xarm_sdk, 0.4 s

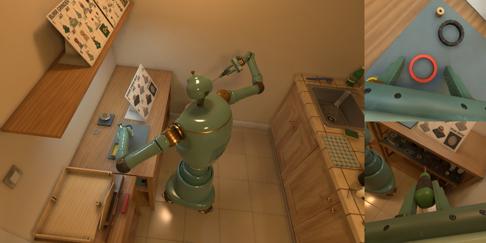R 281 -568 1109, 39 67 -63, 91 -21 35, 29. L 492 322 806, 46 -19 -86, -37 -93 1, 78. Camera -435 762 2195, 41 -49 -77, -70 -71 7
right.set_servo_cartesian([281.3, -568.0, 1108.7, 151.1, -43.6, 98.1])
right.set_gripper_position(221)
left.set_servo_cartesian([491.6, 321.8, 806.5, 179.6, -30.1, -21.7])
left.set_gripper_position(602)

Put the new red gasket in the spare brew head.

right.set_servo_cartesian([281.6, -568.1, 1108.9, 151.1, -43.7, 98.2])
right.set_gripper_position(0)
left.set_servo_cartesian([492.0, 322.7, 798.1, 179.7, -30.2, -21.7])
left.set_gripper_position(293)
